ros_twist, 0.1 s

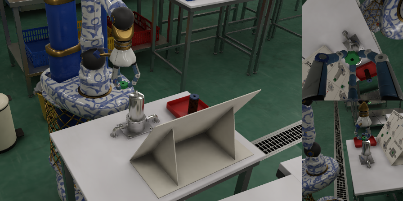R 391 -121 209, 0 0 -100, -21 98 0, 31, tips 0 -24 145, 20 12 145, -21 12 145. Camera 1206 -857 887, -56 61 -56, 72 69 4

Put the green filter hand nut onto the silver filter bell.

twist: {linear: {x: 0.045, y: 0.097, z: 0.051}, angular: {x: 0.05, y: -0.02, z: 1.45}}
gripper: {position: 0.016}
thumb: {thumb_x: 0.000, thumb_y: 0.000, thumb_z: 0.000}
index: {index_x: 0.000, index_y: 0.000, index_z: 0.000}
middle: {middle_x: 0.000, middle_y: 0.000, middle_z: 0.000}
